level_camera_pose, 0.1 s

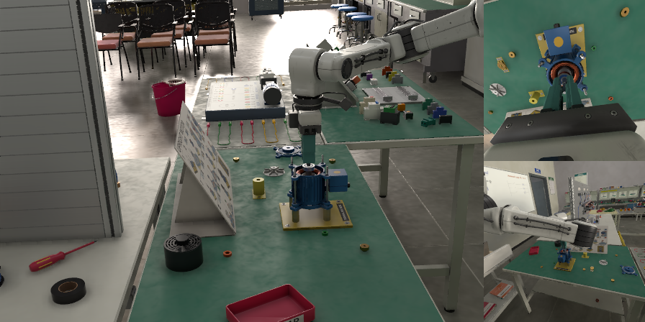R 137 471 1244, 0 100 0, 1 0 -100, 12. Base. Camera 1369, -2 36 93, 100 5 0
R534618561500600500501500400012 B500500500

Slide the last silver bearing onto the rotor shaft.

R535620561
